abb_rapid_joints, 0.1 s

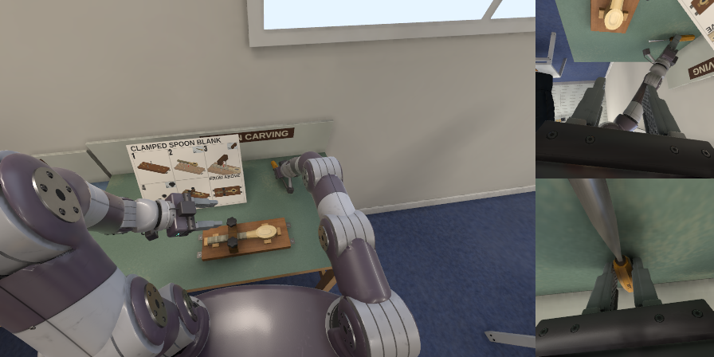R joints -9 80 -5 64 -117 -9 107, 701 -57 18, 56 23 -79, -37 93 1, 23. L joints 33 -9 22 139 -113 -57 14, 317 149 282, 39 -67 -63, 92 29 26, 50. Torso joints 739. Base. Head 0 50. Camera 17 1 791, 64 0 -77, 0 -100 0
T_ROB_R: MoveAbsJ [-8.9,79.7,-4.6,64.1,-116.5,-9.0,107.1], vmax, fine, tool0;
T_ROB_R: g_MoveTo 23.0;
T_ROB_L: MoveAbsJ [32.7,-9.3,22.4,138.9,-112.8,-57.2,14.2], vmax, fine, tool0;
T_ROB_L: g_MoveTo 50.2;
Set_torso [739.2];
Set_base [0.0,0.0,0.0];
Set_head [0.0,50.0];

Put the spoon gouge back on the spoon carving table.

T_ROB_R: MoveAbsJ [-8.8,80.9,-5.2,63.8,-118.3,-9.4,108.9], vmax, fine, tool0;
T_ROB_R: g_MoveTo 45.3;
T_ROB_L: MoveAbsJ [32.3,-9.2,22.3,138.8,-112.6,-57.0,14.5], vmax, fine, tool0;
Set_base [0.0,0.1,0.1];
Set_head [-0.2,49.9];
